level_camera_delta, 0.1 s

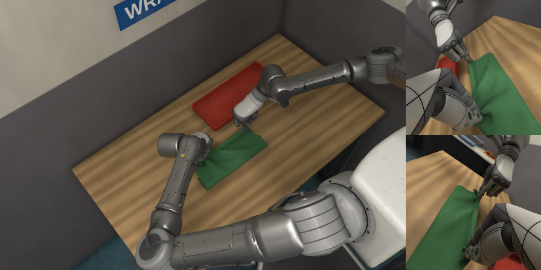R 122 1199 779, -2 100 -1, -88 -2 -48, 0, tips 17 40 135, 19 53 135, 7 49 67, -11 46 60. L -30 1197 660, 2 100 1, -66 2 -75, 0, tips 17 -42 135, 18 -55 135, 7 -48 68, -11 -47 60. Base. Camera 1269, -2 85 53, 100 3 0

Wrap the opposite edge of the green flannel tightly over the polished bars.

R494529510501500500500t505538480i507466479m500500500r500500500 L491531509500500501501t505463480i508536479m500500500r500501500 B500500500
